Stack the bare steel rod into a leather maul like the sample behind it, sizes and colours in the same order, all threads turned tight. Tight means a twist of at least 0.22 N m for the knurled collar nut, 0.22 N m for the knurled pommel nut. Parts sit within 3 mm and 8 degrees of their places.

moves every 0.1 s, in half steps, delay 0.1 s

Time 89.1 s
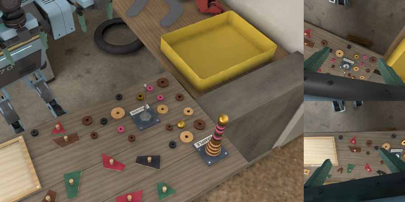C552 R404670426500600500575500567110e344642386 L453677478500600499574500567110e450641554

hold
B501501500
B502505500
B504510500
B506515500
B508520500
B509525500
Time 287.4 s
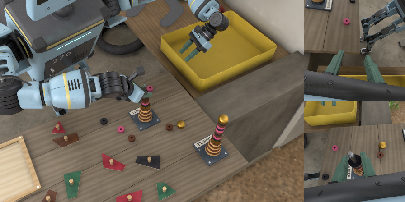C552 R501720427553570548567500426028e398674385 L542734496434571474463500593048e534688572

R500524500
hold
hold
R500506500500500502500
hold
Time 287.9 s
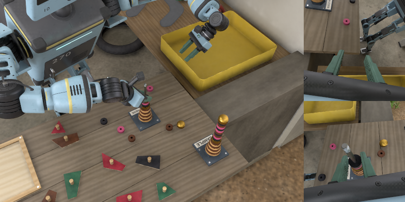C552 R501724427553570548567500426028e398676384 L543733496434571474463500593048e534688572

R500506500500500502513
hold
hold
hold
R498496499
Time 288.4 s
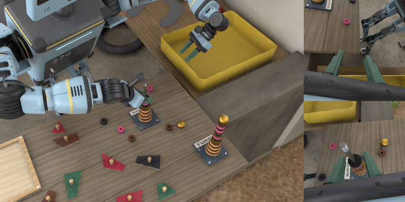C552 R501725427552571548567501426041e398676384 L543734496434571474463500593048e534688572

R487490491
R476484479
R470480470
R467482467
R468498463
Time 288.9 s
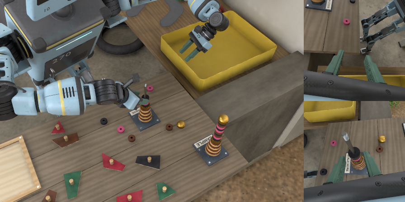C552 R495721422552571548567500426041e391675382 L543733496434571474463500593048e534688572

R471520456e466510486
R473544449e471526484
R474558445
R475566440
R475566442
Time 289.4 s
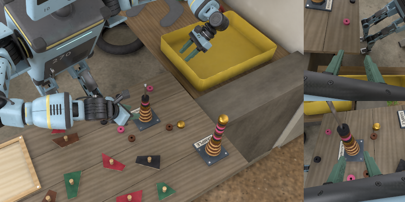C552 R487732408552570548567501426041e383683377 L543734496434571474463500593048e534688572

R481564455
R486560468
R491548482
R496534491
R500518498
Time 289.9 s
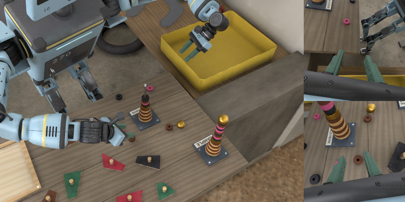C552 R484746400552570548567501426041e380693376 L543734496434571474463500593048e534688572

R500506500
hold
hold
R510518506
R519536512e522512505
R517542512
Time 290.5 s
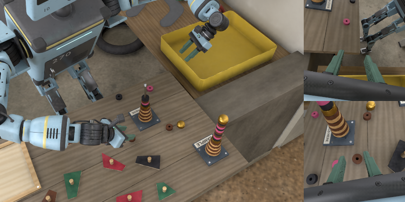C552 R485750401552571548567501426041e383695376 L542733496434571474463500593048e534688572

R512536505498500499500
R505528503
R500522502500500500500
R500512500
R500506500
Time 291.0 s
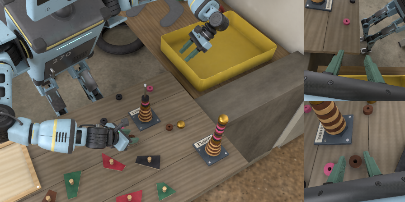C552 R487758402552571547567500426041e385698377 L543733496434571474463500593048e534688572

hold
hold
R500500500500500500478
hold
hold
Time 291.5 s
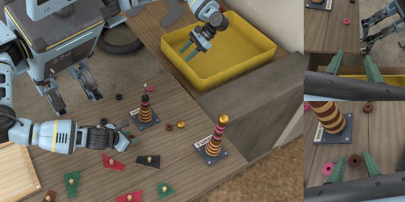C552 R487758402552571547567500426033e385698377 L543734496434571474463500593048e534688572

hold
hold
hold
R500482500
R500460500
R501438504
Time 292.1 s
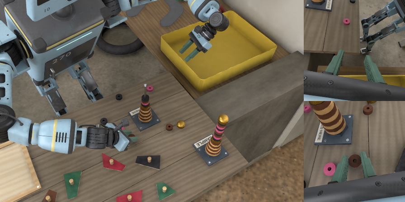C552 R487754402553571547567500426028e384696377 L543734496434571474463500593048e534688572

R502424510
R504412517e497446503
R504408526e501440506
R508406531
R508406533
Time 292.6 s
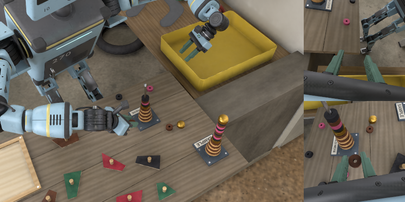C552 R489731407553571547567500426028e384683378 L543733496434571474463500593048e534688572

R506406532
R506406532
R508410533e511448518
R513414534
R518432533
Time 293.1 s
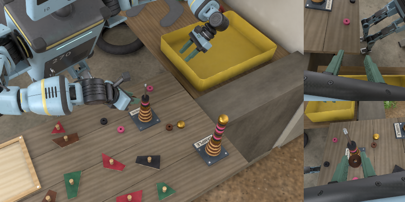C552 R491707416552571548567500426028e386669382 L543734496434571474463500593048e534688572

R522452532
R521474528
R519488520
R511496510
hold
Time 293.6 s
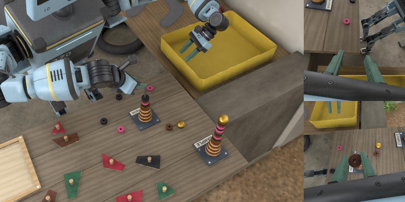C552 R496699422552571548567500426028e391665385 L543734496434571474463500593048e534688572

hold
hold
hold
R514502513505500495500
R527502526510500489500
R527502526510500489500
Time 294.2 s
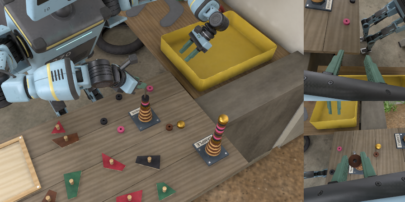C552 R498700424554568549567500426028e393667385 L542733496434571474463500593048e534688572

R518500516506502492500
R508504508
R501508504
R500512500
R500516498
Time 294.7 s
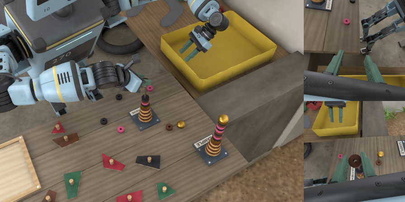C552 R501701427558564551567500425028e394669385 L543734496434571474463500593048e534688572

R497520497
R497526495500498502500
R496530493504498507500e506510499
R497532495507500511500
R500514498496500499500
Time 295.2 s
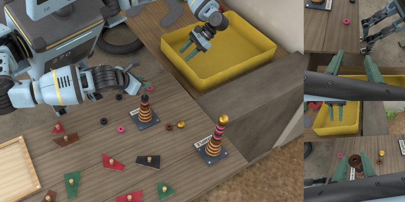C552 R500705427556563553567503426029e394672384 L543734496434571474463500593048e534688572

R498510500485500489500
R498512499490500494500
R499514496501500506500
R500514498504500509500
R500514498501500506500
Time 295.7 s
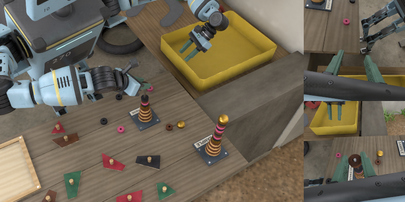C552 R500705427559562552567499426028e393671384 L542733496434571474463500593048e534688572

hold
hold
R498512499491500498500
R498508499488500495500
R500510498502500508500
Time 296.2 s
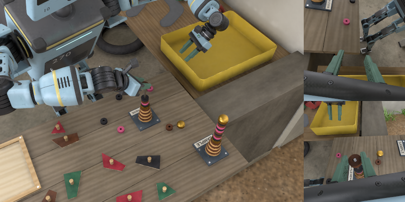C552 R500705427560563550567495426028e392670384 L543734496434571474463500593048e534688572

R501512498517500518500
R500512498509500512500
R498514499494500499500
R498514499491500496500
hold
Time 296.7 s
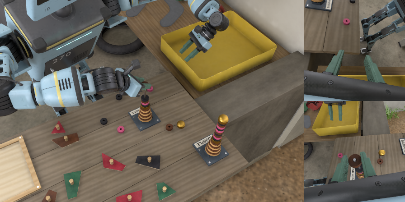C552 R500705427558562552567500425028e393672384 L542733496434571474463500593048e534688572

hold
R502504501500498500500
R503494503
R500492500500500500500
R495494497502500500500
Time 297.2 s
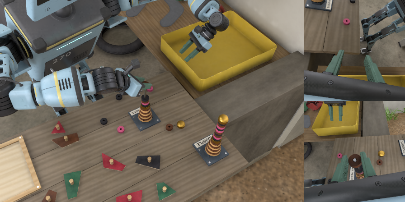C552 R501704427558562553567500426028e393672384 L543734496434571474463500593048e534688572

R495506495507500504500
R499512496510500508500
R500512500497500497500
R498512500482500484500e485482499
R498512499488500493500
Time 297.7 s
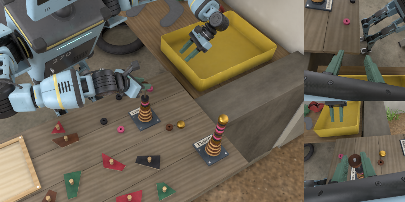C552 R500705427561560552567496426028e392672383 L543733496434571474463500593048e534688572

R500514498502500508500
R501514498
R500514498501500506500
hold
hold
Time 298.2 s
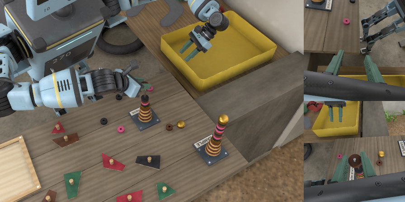C552 R500705427560560553567500426028e392672383 L542733496434571474463500593048e534688572

hold
R502504501496500507500
R505496505492500510500
R502494501
R497494497496500501500
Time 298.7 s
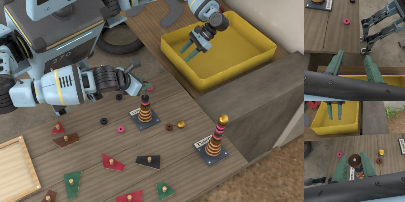C552 R501704427557565551567500426028e394669385 L543734496434571474463500593048e534688572

R495504495492500494500
R498512499492500492500
R500514500505500503500
R501514498517500518500
R500512498509498512500
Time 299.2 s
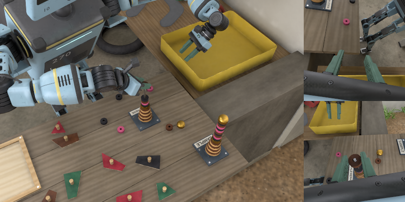C552 R500705427556564553567503425028e394671384 L542733496434571474463500593048e534688572

R498514499494498499500
R498514499491500496500
hold
hold
R502502501502500500500
